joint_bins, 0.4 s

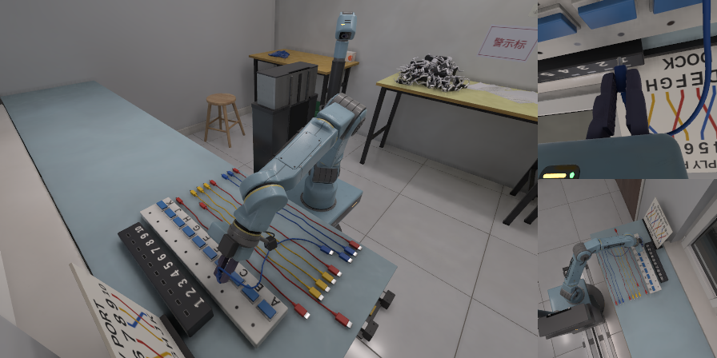R joints 51 31 -36 82 6 40 -8, 215 -635 79, 0 -61 -80, 100 0 0, 11. Torso joints 176. Base. Camera 478 -782 555, -55 58 -60, 72 70 2

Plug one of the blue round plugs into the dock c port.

129 131 129 128 131 123 129 1 128 128 128 128
